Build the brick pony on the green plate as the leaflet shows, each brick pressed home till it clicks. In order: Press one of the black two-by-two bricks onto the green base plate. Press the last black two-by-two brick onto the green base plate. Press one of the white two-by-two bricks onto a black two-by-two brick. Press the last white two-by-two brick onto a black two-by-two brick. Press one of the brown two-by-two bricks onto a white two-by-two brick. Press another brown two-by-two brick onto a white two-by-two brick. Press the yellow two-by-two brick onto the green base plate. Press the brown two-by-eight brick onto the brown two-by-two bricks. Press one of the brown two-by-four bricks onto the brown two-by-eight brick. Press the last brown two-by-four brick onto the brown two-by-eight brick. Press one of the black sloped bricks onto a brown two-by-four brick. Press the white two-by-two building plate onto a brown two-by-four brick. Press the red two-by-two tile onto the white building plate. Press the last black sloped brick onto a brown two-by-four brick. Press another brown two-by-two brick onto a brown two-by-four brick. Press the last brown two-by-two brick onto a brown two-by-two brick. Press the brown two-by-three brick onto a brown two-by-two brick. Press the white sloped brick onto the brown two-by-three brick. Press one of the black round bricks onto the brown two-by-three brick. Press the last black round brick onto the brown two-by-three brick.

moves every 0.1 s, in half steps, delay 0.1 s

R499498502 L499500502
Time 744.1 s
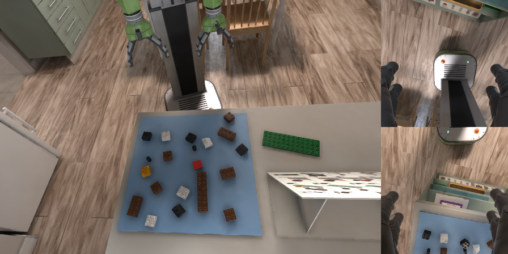C556 R440627424500600500598500520126t518426647i518574647m482574647r482426647e420592492 L507645452500600500402500480126t518574647i518426647m482426647r482574647e512598527

R494498498t500506500i500494500m500494500r500506500
R487498494500498500500t500512500i500489500m500489500r500511500
R470500488500496500500t500511500i500489500m500489500r500511500 L499498502
R451500482500494500500t500509499i500490499m500490499r500510499
R431510481498492499500t500506500i500489500m500489500r500511500
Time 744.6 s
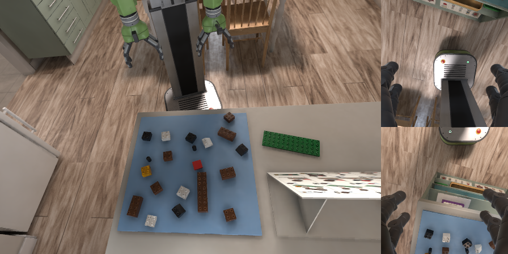C556 R434627421500600501597500522105t518440647i518560647m482560647r482440647e419591491 L507645452500600500402500480126t518574647i518426647m482426647r482574647e512598527

R412522482498492499500t500505500i500489500m500489500r500511500
R403534490499492502500t500505500i500488500m500488500r500512500
R402542502499490502500t500507500i500489500m500489500r500511500
R406548516499490502500t500508500i500489500m500489500r500511500
R412552527499490502500t500508500i500488500m500488500r500512500
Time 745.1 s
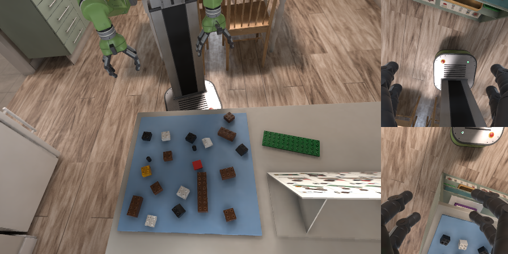C556 R409636419501600500595499531077t518450647i518543647m482543647r482457647e414597492 L507645452500600500402500480126t518574647i518426647m482426647r482574647e512598527

R420554536499492502500t500509500i500488500m500488500r500512500
R428554542499492502500t500509500i500489500m500489500r500511500
R440548544499492502500t500509500i500495500m500495500r500505500
R456538538t500511500i500496500m500496500r500504500
R471528529499496502500t500501500
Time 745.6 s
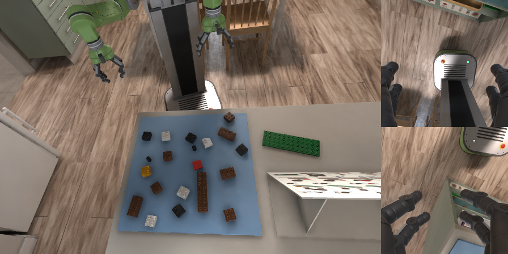C556 R391650429501600500593499537049t518465647i518530647m482530647r482470647e413603500 L507645452500600500402500480126t518574647i518426647m482426647r482574647e512598527

R482518520t500509498i500484496m500484496r500516496
R490508512t500503500i500499500m500499500r500501500
Rt500505500
hold
hold
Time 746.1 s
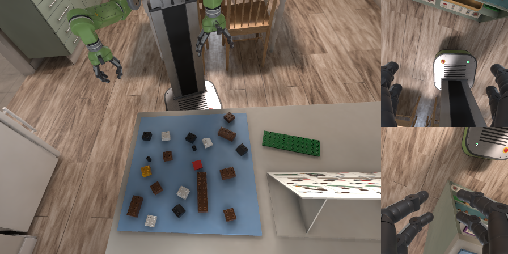C556 R389652431500600500592500538040t518471646i518527647m482527647r482473647e414604503 L507645452500600500402500480126t518574647i518426647m482426647r482574647e512598527

Rr500499500
hold
R501498502
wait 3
B503500503
B510501512
B520503524
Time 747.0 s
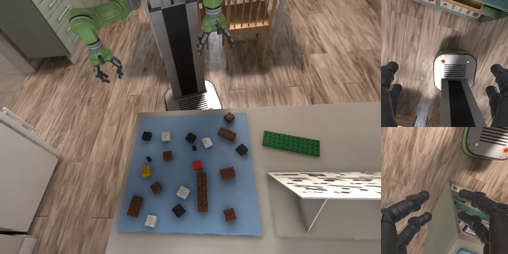C556 R391652429500600500592500540040t518472646i518528647m482528647r482472647e415604500 L508645452500600500402500479126t518574647i518426647m482426647r482574647e513598526

B530505536
B539506546
R507502491 B546507554
B552509561
B555510565
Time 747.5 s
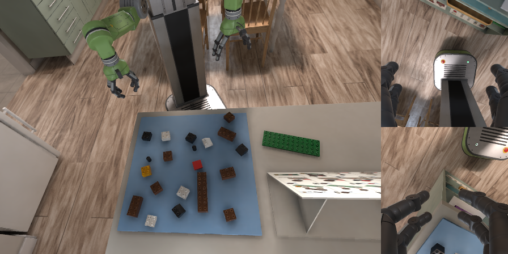C556 R419652398500600500583500555040t518472646i518528647m482528647r482472647e430604473 L531645441500600500408500462126t518574647i518426647m482426647r482574647e522598516

B557510568
B556510568
B554510565
B550509559
B545508553
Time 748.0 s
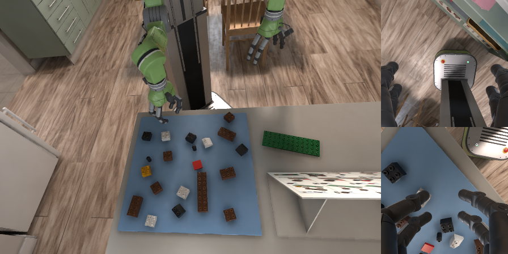C556 R467652365500600500568500574040t518472646i518528647m482528647r482472647e459604441 L565645434500600500419500441126t518574647i518426647m482426647r482574647e538598505

B537506544
B529504534
B519503523
B509501511
hold
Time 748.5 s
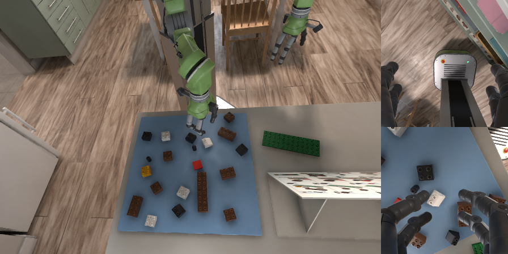C556 R491652355499600500559500581040t518472646i518528647m482528647r482472647e475604429 L582646433500600500427500432126t518574647i518426647m482426647r482574647e546598501

hold
hold
hold
hold
hold
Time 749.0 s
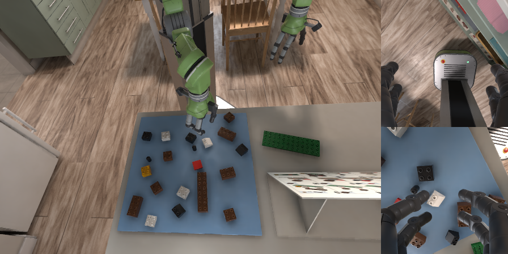C556 R490652355500600500559500581040t518472646i518528647m482528647r482472647e475604429 L581645434500600500426500432126t518574647i518426647m482426647r482574647e546598501

hold
hold
hold
R487498503
R476500504500498500500
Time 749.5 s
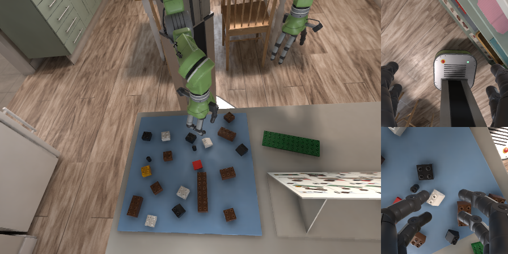C556 R489652355500600500559500581040t518472646i518528647m482528647r482472647e475604429 L581645434500600500426500432126t518574647i518426647m482426647r482574647e546598501

R457504505500496500500
R439510504500494500500
R434516505500494500500e497514510 Le500498500
R440520506500496500500
R499498502500500500500
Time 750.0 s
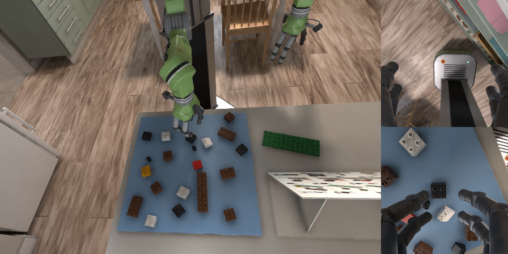C556 R475656356501600500555499583040t518472646i518528647m482528647r482472647e474606431 L581645434500600500426500432126t518574647i518426647m482426647r482574647e546598501

hold
R515494500
hold
hold
R498498501
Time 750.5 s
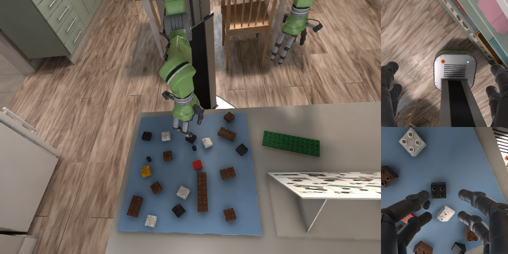C556 R478654355500600500556499583040t518472646i518528647m482528647r482472647e474606431 L581645434500600500426500432126t518574647i518426647m482426647r482574647e546598501

R491498502
R484500504
R478506504500498500500
R474512503
R499498502
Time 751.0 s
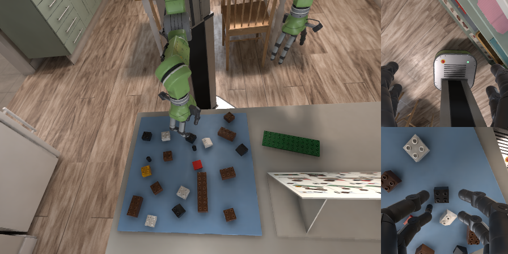C556 R474656356501600500555499583040t518472646i518528647m482528647r482472647e474606431 L581645434500600500426500432126t518574647i518426647m482426647r482574647e546598501

hold
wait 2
R499500502
hold
Re501508498
hold
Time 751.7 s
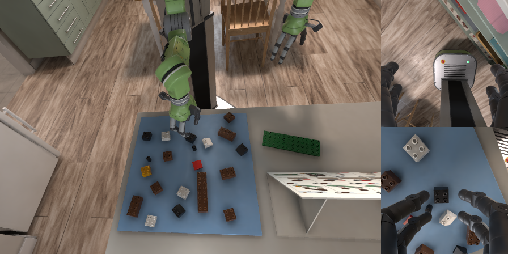C556 R475655356500600500555499583040t518472646i518528647m482528647r482472647e474606431 L581645434500600500426500432126t518574647i518426647m482426647r482574647e546598501

hold
hold
hold
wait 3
R500498500500504500500
R501498496500508500500
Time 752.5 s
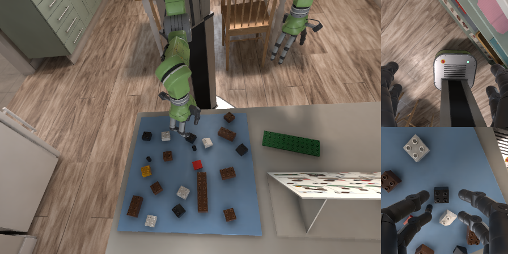C556 R475655356500600500556499583040t518472646i518528647m482528647r482472647e474607431 L581645434500600500426500432126t518574647i518426647m482426647r482574647e546599501

R500500494500514500500
R501500490500520500500
R502498486500528500500
R502498486500534500500
R502498486498536499500
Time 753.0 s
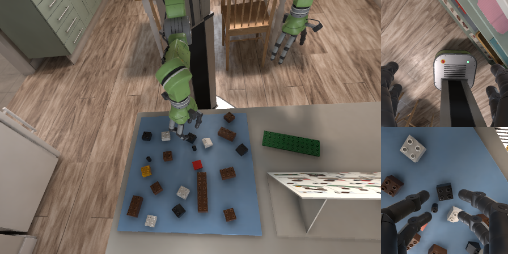C556 R476655352500600501572499569040t518472646i518528647m482528647r482472647e474608427 L581645434500600500426500432126t518574647i518426647m482426647r482574647e546599501

R503498488498536499500
R503498490500536500500
R502498492500536500500
R502500494500536500500
R503498497500536500500
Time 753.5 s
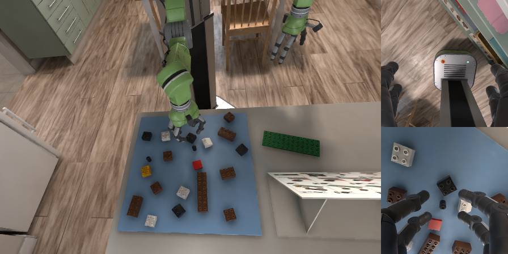C556 R477655349501600500591499541040t518472646i518528647m482528647r482472647e474610424 L581645434500600500426500432126t518574647i518426647m482426647r482574647e546599501

R502500499500536500500
R502498501500536500500
R503498503500536500500
R503500505500536500500
R502502509500536500500
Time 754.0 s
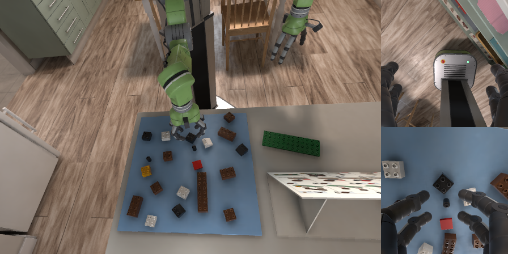C556 R477655349500600500600500508040t518472646i518528647m482528647r482472647e474611424 L581645434500600500426500432126t518574647i518426647m482426647r482574647e546599501

R501500511500536500500
R501500511500536500500
R503502513500536500500
R502502515500536500500
R501504519500536500500
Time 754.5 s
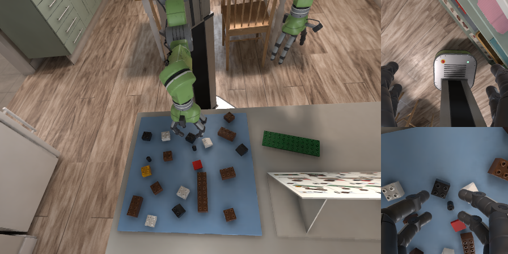C556 R478656352500600500597500474040t518472646i518528647m482528647r482472647e474614426 L581645434500600500426500432126t518574647i518426647m482426647r482574647e546599501

R501504519500534500500
R500504521500532500500
R501502519500528500500
R500502515500522500500
R499502510500514500500
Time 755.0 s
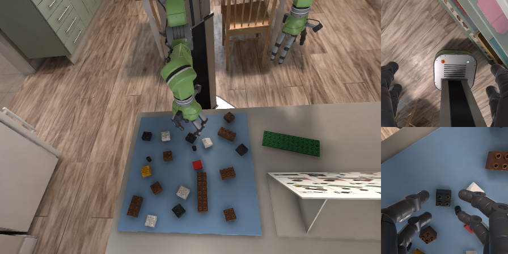C556 R478657356500600500586500449040t518472646i518528647m482528647r482472647e474616430 L581645434500600500426500432126t518574647i518426647m482426647r482574647e546599501

R498502508500508500500
R499500504
hold
hold
R502516501500502500500e499498502
R502532501500504500500
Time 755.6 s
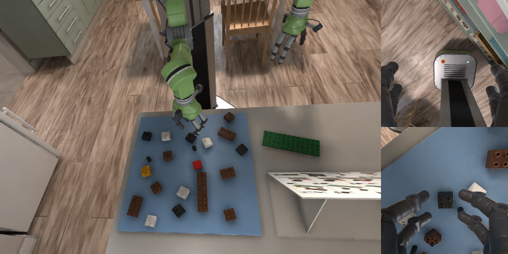C556 R478657357500600500584500446040t518472646i518528647m482528647r482472647e474616431 L581645434500600500426500432126t518574647i518426647m482426647r482574647e546599501

R502542501
R500544500
R499534502500500500500
R499520502
hold
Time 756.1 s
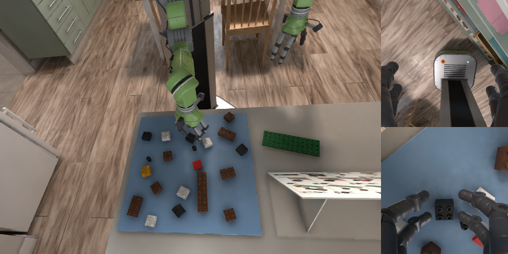C556 R479668357500600501583500444040t518472646i518528647m482528647r482472647e474619432 L581645434500600500426500432126t518574647i518426647m482426647r482574647e546598501

R499502502
hold
hold
R499498502m500492500r500508500
Rm500485497r500515497
Rm500483495r500517495
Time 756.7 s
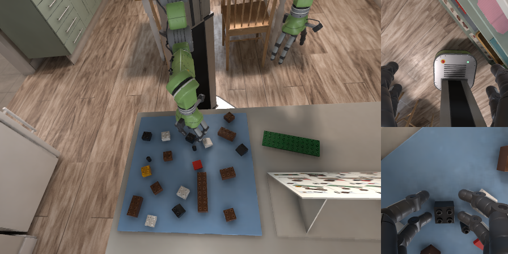C556 R479669357500600500583500444040t518472646i518528647m482524647r482476647e474619432 L581645434500600500426500432126t518574647i518426647m482426647r482574647e546598501

Rm500483494r500517494
Rm500483494r500517494
hold
hold
Rm500489496r500512496
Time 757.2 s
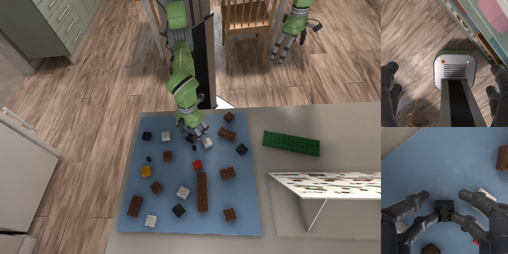C556 R479668357500600500583500444040t518472646i518528647m482517645r482482645e474619432 L581645434500600500426500432126t518574647i518426647m482426647r482574647e546598501

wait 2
R499494504
R501480502500498500500
R509460498500490500500
R518444497500482500500
R529442493500474500500
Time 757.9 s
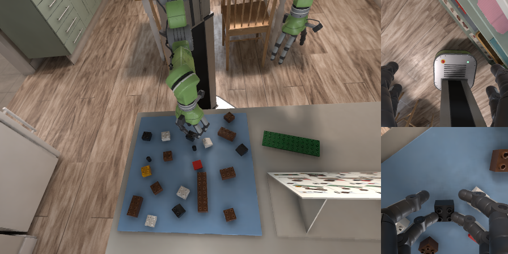C556 R481660356500600500587500450040t518472646i518528647m482517645r482482645e474616431 L581645434500600500426500432126t518574647i518426647m482426647r482574647e546598501

R536452491502466501500
R540464490502464501500
R541472488501462498500
R542478489501462498500
R544482489500462500500
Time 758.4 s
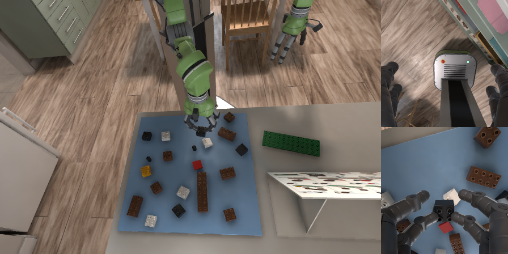C556 R491651353500600500598500481040t518472646i518528647m482517645r482482645e476611425 L581645434500600500426500432126t518574647i518426647m482426647r482574647e546598501

R544486489500462500500
R544490489501462498500
R546492490499462498500
R548492490498462499500
R550496493500462500500
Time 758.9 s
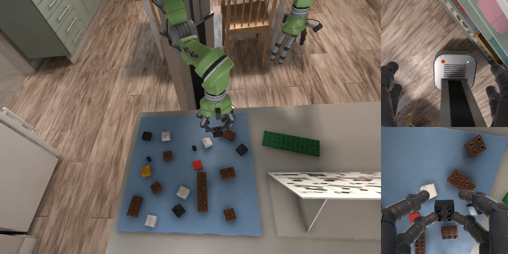C556 R504649350499600500599501517040t518472646i518528647m482517645r482482645e479608419 L581645434500600500426500432126t518574647i518426647m482426647r482574647e546598501

R552498493501462498500
R552498492499462498500
R552498492498464499500
R555500495500464500500
R557500495501462498500
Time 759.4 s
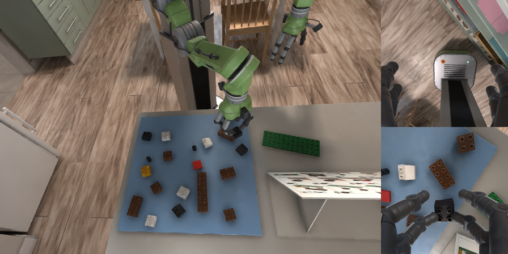C556 R519649347499600500587501550040t518472646i518528647m482517645r482482645e485606413 L581645434500600500426500432126t518574647i518426647m482426647r482574647e546598501

R557502495499462498500
R559504498499462498500
R561504498498462499500
R563506499500462500500
R566508500501462498500
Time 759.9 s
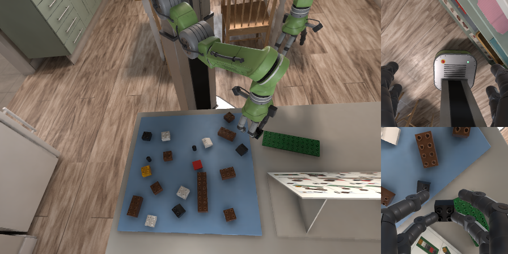C556 R535650346499600500564500577040t518472646i518528647m482517645r482482645e492605407 L581645434500600500426500432126t518574647i518426647m482426647r482574647e546598501

R566512500499462498500
R564518501499464498500
R561524504499466498500
R553528504499472498500
R540532505499480498500
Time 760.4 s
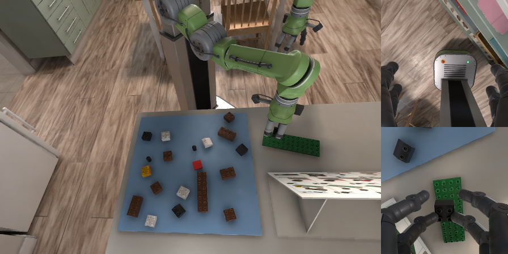C556 R552656346499600500536500593040t518472646i518528647m482517645r482482645e501604403 L581645434500600500426500432126t518574647i518426647m482426647r482574647e546598501

R522528504501488498500
R510520503
R501510502498498499500
R498502501498500499500
hold
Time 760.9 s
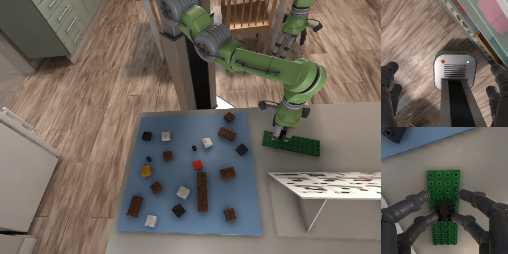C556 R556661347500600500530500595040t518472646i518528647m482517645r482482645e503605403 L581645434500600500426500432126t518574647i518426647m482426647r482574647e546598501

hold
R500510500
R501522498500502500500
R501522498
R498514499
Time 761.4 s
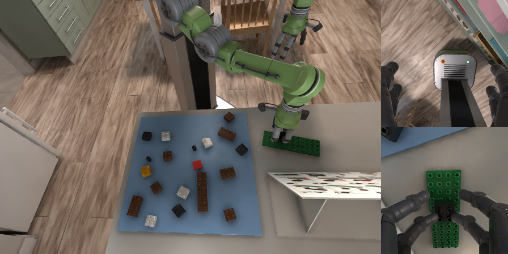C556 R556665346500600501531500595040t518472646i518528647m482517645r482482645e503606402 L581645434500600500426500432126t518574647i518426647m482426647r482574647e546598501

R498508501
R497504503500500500500
R499502502
hold
hold
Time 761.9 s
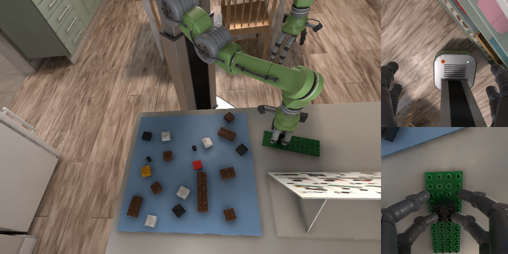C556 R556666346499600501531500595040t518472646i518528647m482517645r482482645e503606402 L581645434500600500426500432126t518574647i518426647m482426647r482574647e546598501

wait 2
R498500501500498500500
R498504501
R499508502
R499512502499500502500
R497516503
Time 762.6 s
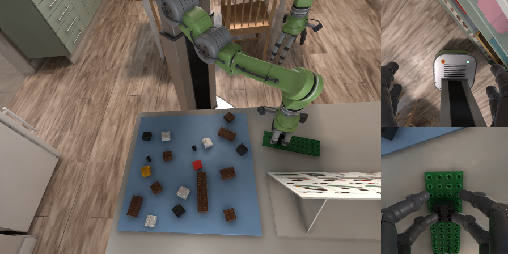C556 R556667346499600501531500595040t518472646i518528647m482517645r482482645e504606402 L581645434500600500426500432126t518574647i518426647m482426647r482574647e546598501

R497526503501500502500
R497530503503500505500
R497530503
R497526503
R497512503501500502500
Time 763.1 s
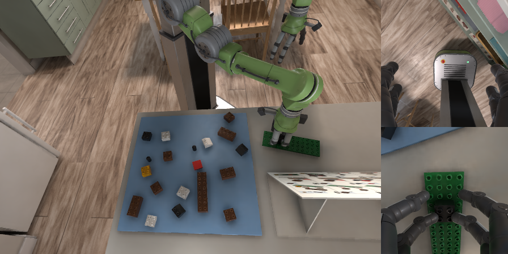C556 R556668346499600500531500595040t518472646i518528647m482518644r482482644e504606401 L580645434500600500426500432126t518574647i518426647m482426647r482574647e546598501

R497500503502500501500
R497496503
hold
R497498503500500500500
hold
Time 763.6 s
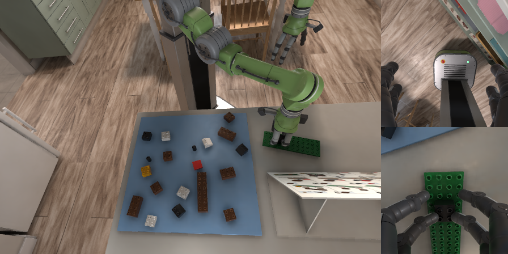C556 R556668346499600501530500595040t518472646i518528647m482518645r482483645e503607402 L581645433500600500427500432126t518574647i518426647m482426647r482574647e546598501

hold
hold
hold
Rm500510500r500490500
Rm500509499r500491499
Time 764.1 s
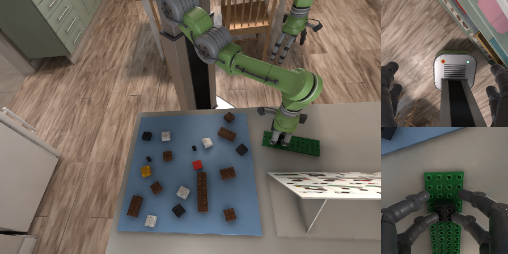C556 R556668346499600501530500595040t518472646i518528647m482518645r482483645e503606402 L581645434500600500426500432126t518574647i518426647m482426647r482574647e546598501

Rm500509499r500491499
Rm500509501r500491501
Rm500505502r500495502
hold
Rm500500501r500500501
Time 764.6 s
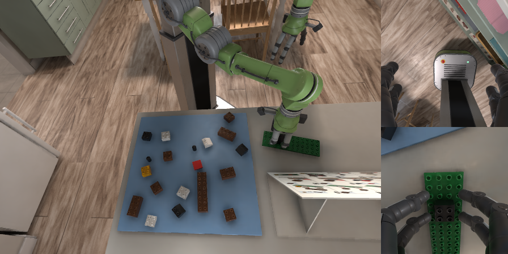C556 R556668346499600501530500595040t518472646i518528647m482530646r482470646e503606402 L581645434500600500426500432126t518574647i518426647m482426647r482574647e546598501

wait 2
R498488501t500501500i500499499r500501500
R496476501t500505499i500493498m500494499r500506499
R485458496t500501500i500501500m500499500r500501500
R472446488t500499501i500502501m500499501
R446444479m500501501
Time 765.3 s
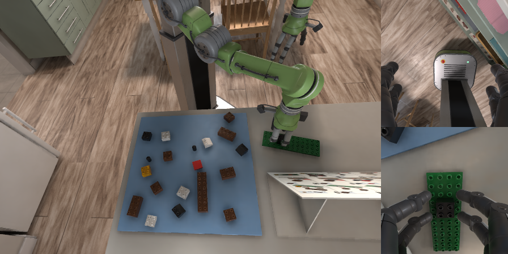C556 R554661345499600500531500595036t518474646i518526646m482527646r482473646e502605402 L581645434500600500426500432126t518574647i518426647m482426647r482574647e546598501

R421450470t500499500
R406464466500498500500
R397478467
R393490473499498502500
R392494477501498502500
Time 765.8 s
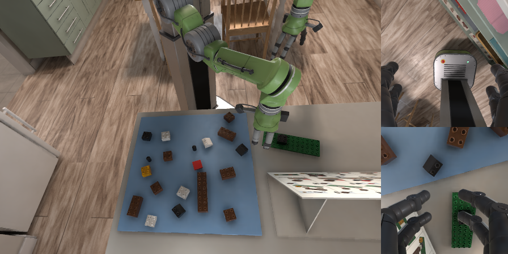C556 R531652337500600500530500596039t518472646i518528647m482528647r482472646e491603402 L581645434500600500426500432126t518574647i518426647m482426647r482574647e546598501

R391498480501496502500e461490508 Le501502498
R390500486
R390500493499498502500
R390502499499498502500
R391500505
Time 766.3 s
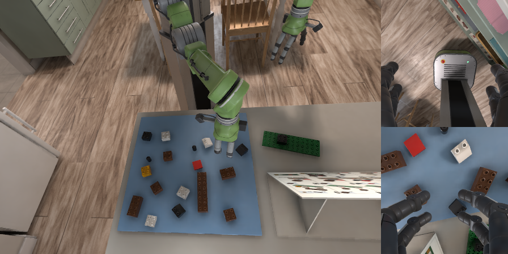C556 R502652332500600500527500596039t518472646i518528647m482528647r482472646e481603406 L581645434500600500426500432126t518574647i518426647m482426647r482574647e546599501

R390500509499498502500
R392502516499496502500
R393502520
R393502527499498502500
R395504533
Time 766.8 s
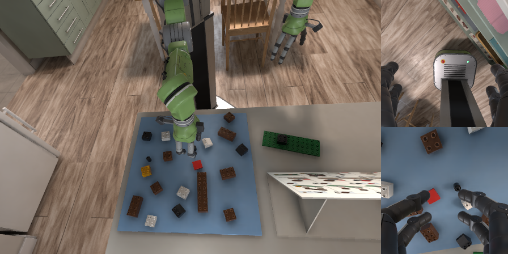C556 R473652336500600500525500597039t518472646i518528647m482528647r482472646e473603412 L581645434500600500426500432126t518574647i518426647m482426647r482574647e546599501

R396504538499498502500
R397506542502496501500
R400506547
R405508553499498502500
R412510557499498502500
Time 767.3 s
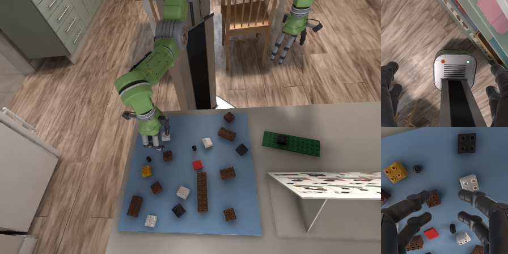C556 R446654346501600500523500597039t518472646i518528647m482528647r482472646e469603420 L581645434500600500426500432126t518574647i518426647m482426647r482574647e546599501

R420510557
R434514550501498502500
R451516541
R470514527499498502500
R486512515
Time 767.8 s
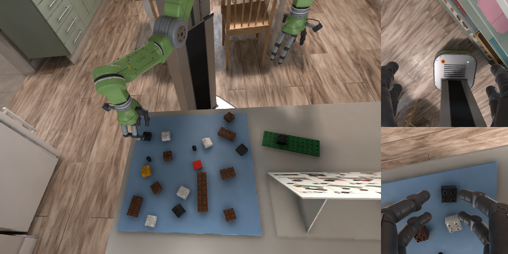C556 R428658359500600500521500598039t518472646i518528647m482528647r482472646e468604424 L581645434500600500426500432126t518574647i518426647m482426647r482574647e546599501

R494508507
hold
hold
hold
R501510504
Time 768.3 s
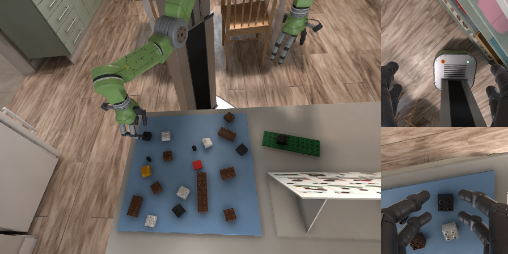C556 R427659360500600499521501598039t518472646i518528647m482528647r482472646e468605425 L581645434500600500426500432126t518574647i518426647m482426647r482574647e546599501

R499524504502502501500
R499530504
R499530502
R499524502
R499518502
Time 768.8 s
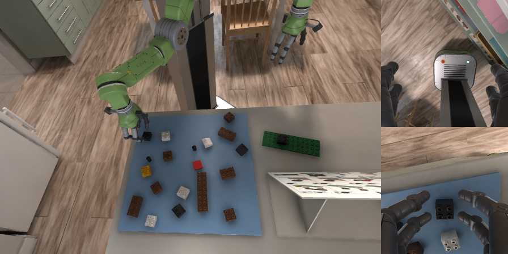C556 R426666360500600501521499598039t518472646i518528647m482528647r482472646e468607425 L581645434500600500426500432126t518574647i518426647m482426647r482574647e546599501

R501508502
R501502502
hold
hold
Rm500491502r500508502
Rm500483495r500517495
